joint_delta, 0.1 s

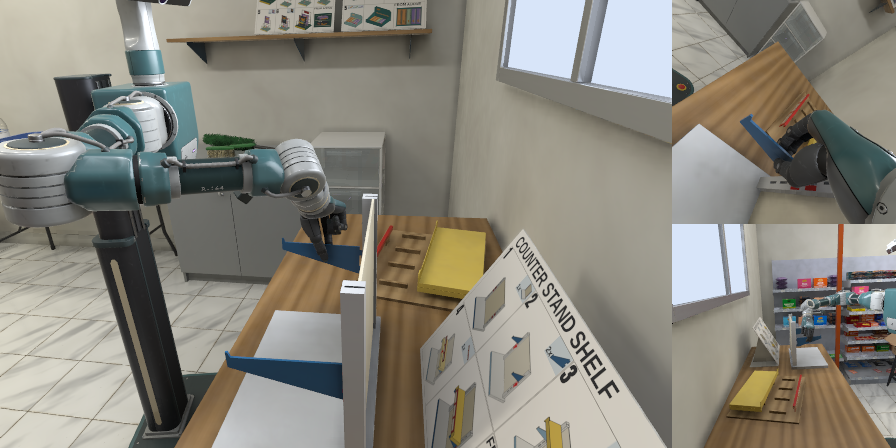R joints 89 88 -94 109 120 -61 -74, 434 -311 183, 17 -1 -99, 15 99 1, 0, tips 14 38 123, 23 52 124, 6 51 124, -10 43 56, -22 42 51. Torso joints 707. Base. Camera 432 -1005 541, 3 92 -40, 100 -5 -3

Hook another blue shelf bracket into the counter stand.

R497494499492501503496500t502513496i499494498m499492496r500500500l500500500 B500500500
